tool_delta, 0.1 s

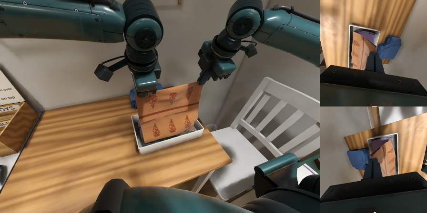R 149 226 390, -12 92 37, 30 39 -87, 2. L -58 227 318, -13 92 38, -29 -40 87, 2. Base. Head -18 42. Camera 1297, 0 67 74, 100 0 0

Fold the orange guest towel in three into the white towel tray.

R501485532498500500498 L500514532502500500498 B500500500
